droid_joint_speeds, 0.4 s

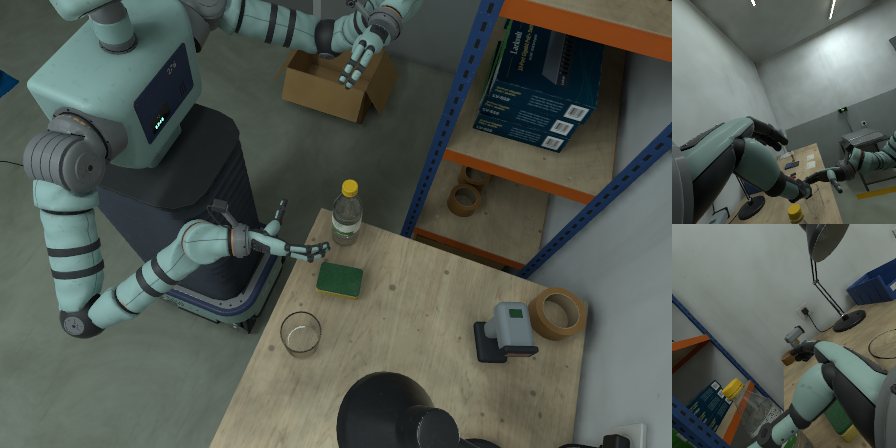R joints 15 45 -16 136 21 -45 138, 475 -144 186, 47 88 -5, 88 -47 0, 81, tips 13 -24 95, 17 102 96, 3 104 97. L joints 64 34 -4 91 143 -95 20, 463 73 357, -31 -70 -64, -29 71 -64, 57, tips 13 -5 105, 18 -75 106, 4 -75 105. Torso joints 263. Camera 656 -521 954, -15 45 -88, 93 36 3

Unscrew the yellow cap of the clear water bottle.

[0.00, 0.00, 0.00, 0.00, 0.00, 0.00, 0.00, 0.00, 0.000, 0.000, 0.000, 0.000, 0.000, 0.000, 0.000, 0.000, 0.000, 0.35, -0.12, -0.18, -0.31, 0.14, -0.43, -0.41, 0.35, 0.000, -0.004, 0.000, 0.000, 0.004, -0.001, 0.000, 0.004, 0.000, 0.000]
